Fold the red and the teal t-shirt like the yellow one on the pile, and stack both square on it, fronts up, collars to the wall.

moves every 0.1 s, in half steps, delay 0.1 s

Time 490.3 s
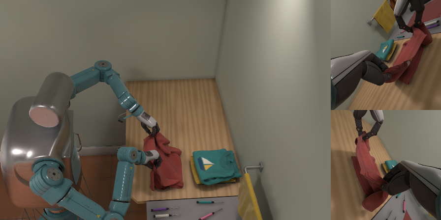C545 R492825488514599501582488556000t515541623i520556625m504556624e453814411 L488822537516599502409514539000t516459622i520446625m504448624e420780609

R517460519501504494500 L515462518501496491500
R509474512500502496500 L510474510
hold
L500500500
hold
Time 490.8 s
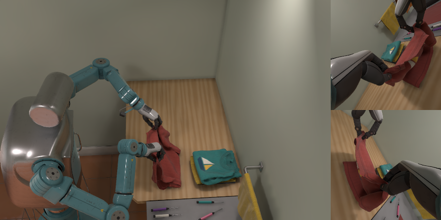C545 R494818491518598501582484555000t515541623i520556625m504556624e456811415 L491816540520598502409518537000t516459622i520446625m504448624e419778610

hold
hold
hold
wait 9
R502498501 L500498500
R506490506501500498500 L504490505499498497500
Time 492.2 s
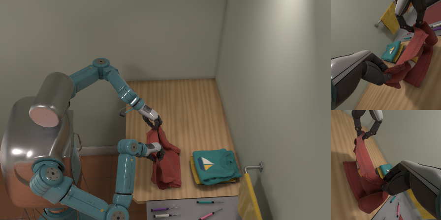C545 R494818491518598501582484555000t515541623i520556625m504556624e456811415 L491816540520598502409518537000t516459622i520446625m504448624e419778610

R510480510502500497500 L509480512500498496500
R511472513501502494500 L512472516501500494500
R513468514501502494500 L513468514501500494500
R514466515501500494500 L513468514500500493500
R516464516502500492500 L513466517500498493500
